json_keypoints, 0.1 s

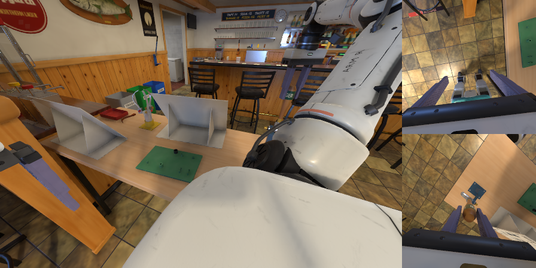R -4 -739 1208, 0 0 -100, 86 52 0, 45. L 372 -32 1157, 0 0 -100, 0 -100 0, 128. Base. Head -66 34. Camera 106 -81 1394, 34 -75 -57, -91 -41 0
{"right": {"points": [-3.9, -738.6, 1328.1, -31.7, -755.6, 1208.1, 24.0, -721.9, 1208.1]}, "left": {"points": [371.8, -31.9, 1276.9, 371.8, -106.0, 1156.9, 371.6, 42.0, 1156.8]}, "base": [0.0, 0.0, 0.000], "head": [-1.150, 0.601]}

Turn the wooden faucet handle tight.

{"right": {"points": [-4.4, -738.0, 1328.1, -34.1, -756.0, 1208.1, 25.6, -719.7, 1208.2]}, "left": {"points": [371.5, -31.9, 1276.9, 371.6, -105.9, 1157.0, 371.4, 42.1, 1156.9]}, "base": [0.1, -0.1, 0.000], "head": [-1.149, 0.601]}
